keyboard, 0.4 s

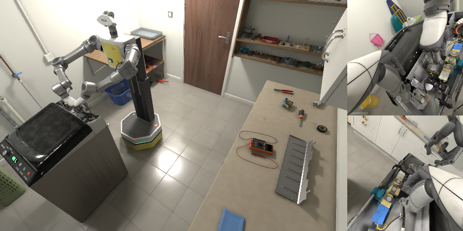R -839 973 1088, 1 100 1, 83 -1 -56, 16, tips 16 36 133, 24 68 135, 7 68 135, -11 47 60. L -733 893 988, 0 100 0, 90 0 44, 16, tips 16 -28 123, 18 -73 124, 7 -47 80, -11 -43 71. Base. Camera 1928, -2 70 72, 100 3 0

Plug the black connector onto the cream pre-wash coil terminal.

R> a1 x13 thumb -1 -35 16 index 1 16 5 middle 1 17 8 L> a1 r13 w4 q1
